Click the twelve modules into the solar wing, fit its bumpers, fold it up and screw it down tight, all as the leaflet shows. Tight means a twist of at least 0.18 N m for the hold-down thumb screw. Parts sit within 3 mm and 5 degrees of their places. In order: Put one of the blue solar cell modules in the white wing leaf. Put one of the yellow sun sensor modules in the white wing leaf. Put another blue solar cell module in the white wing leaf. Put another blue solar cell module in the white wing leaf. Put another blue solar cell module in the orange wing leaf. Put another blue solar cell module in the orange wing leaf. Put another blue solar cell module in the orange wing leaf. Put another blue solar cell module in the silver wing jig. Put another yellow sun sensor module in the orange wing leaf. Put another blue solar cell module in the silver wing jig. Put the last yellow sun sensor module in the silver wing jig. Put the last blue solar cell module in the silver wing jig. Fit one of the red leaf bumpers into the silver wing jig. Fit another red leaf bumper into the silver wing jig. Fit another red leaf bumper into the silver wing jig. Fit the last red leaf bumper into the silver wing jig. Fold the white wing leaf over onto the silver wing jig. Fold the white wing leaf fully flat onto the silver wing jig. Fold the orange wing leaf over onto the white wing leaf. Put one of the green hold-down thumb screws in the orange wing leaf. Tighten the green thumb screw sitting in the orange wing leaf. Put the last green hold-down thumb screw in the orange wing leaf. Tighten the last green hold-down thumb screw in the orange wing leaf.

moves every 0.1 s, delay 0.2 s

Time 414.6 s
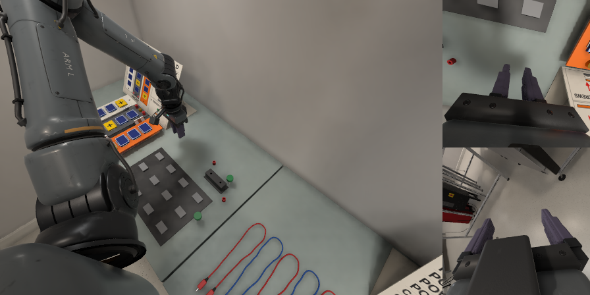C552 R382631123432559456487549586094e471603086 L458652386500600501431499573026e429524345 E572552

L542506471e515512512
L541506473e517513513
L539506475
L531504480
L521503486
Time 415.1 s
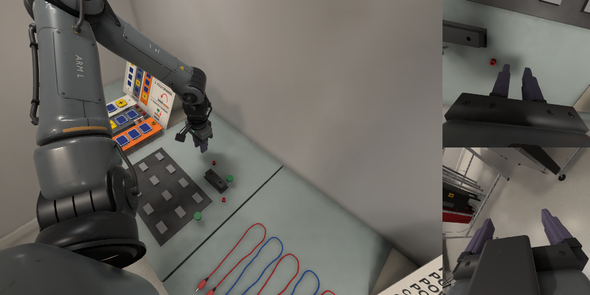C552 R382631123432559456487549586094e471604086 L483655369500600501431499573026e436530351 E572552

L511501493
L503500498
hold
hold
L501508500
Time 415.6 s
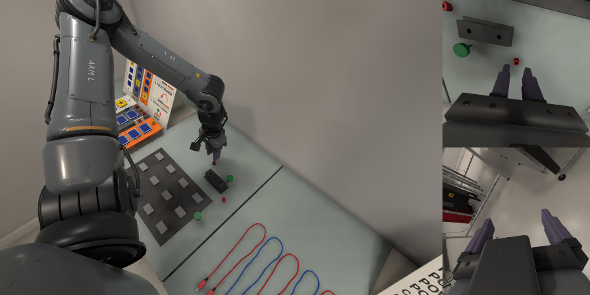C552 R382631123432559456487549586094e471604086 L493657362500600500431500573026e440535355 E572552

L501516500
L500519500499501500500
L500518500
L501517501500500500500e505514506
L500515500e505510504
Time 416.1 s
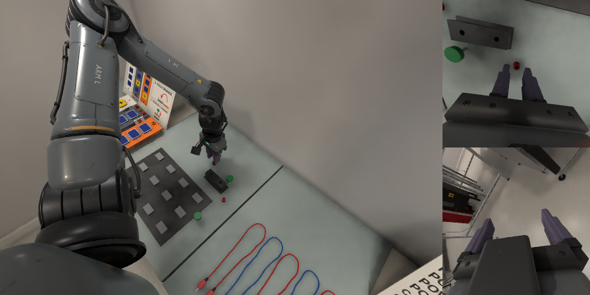C552 R382631122432559456487549586094e471604086 L493663362500600499432500573026e440540357 E571552

L500512500
L500509500
L500505500
hold
hold
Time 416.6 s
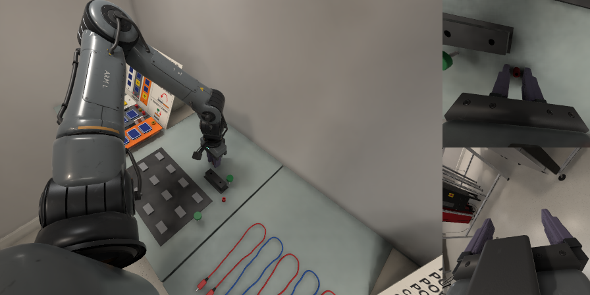C552 R382631123432559456487549586094e471603086 L493670362500600499432500573026e442546359 E572552

L500499500500500500474
hold
L500500500
hold
hold
hold
